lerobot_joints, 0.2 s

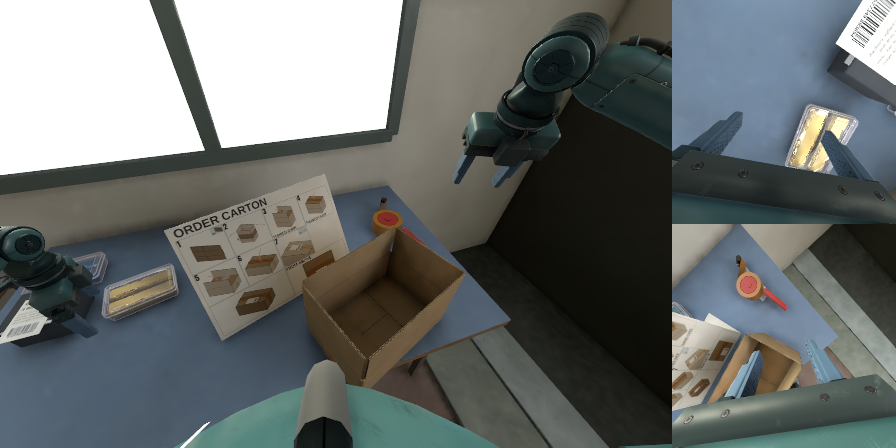R joints 97 56 -75 105 82 -99 59, 501 -281 389, 33 -7 -94, -21 -98 0, 60. L joints 33 72 -41 78 77 -81 123, 415 539 117, -1 0 -100, 84 55 -1, 110. Torso joints 433. Base. Head -2 41. Camera 113 -2 619, 75 -3 -66, -3 -100 0
{"right_j1.pos": 96.8, "right_j2.pos": 55.9, "right_j3.pos": -75.4, "right_j4.pos": 104.5, "right_j5.pos": 81.8, "right_j6.pos": -98.7, "right_j7.pos": 58.7, "right_grip.pos": 54, "left_j1.pos": 33.3, "left_j2.pos": 72.3, "left_j3.pos": -41.0, "left_j4.pos": 78.5, "left_j5.pos": 76.7, "left_j6.pos": -81.4, "left_j7.pos": 123.4, "left_grip.pos": 100, "t1.pos": 432.8, "forward.pos": 0.0, "left.pos": 0.0, "turn_left.pos": 0.0, "pan.pos": -2.0, "tilt.pos": 41.0}

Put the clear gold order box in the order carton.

{"right_j1.pos": 96.9, "right_j2.pos": 55.8, "right_j3.pos": -75.4, "right_j4.pos": 104.4, "right_j5.pos": 81.8, "right_j6.pos": -98.8, "right_j7.pos": 58.7, "right_grip.pos": 54, "left_j1.pos": 33.3, "left_j2.pos": 72.3, "left_j3.pos": -41.0, "left_j4.pos": 78.4, "left_j5.pos": 76.7, "left_j6.pos": -81.3, "left_j7.pos": 123.4, "left_grip.pos": 100, "t1.pos": 432.8, "forward.pos": -4.7, "left.pos": 23.4, "turn_left.pos": -1.7, "pan.pos": -2.0, "tilt.pos": 41.0}
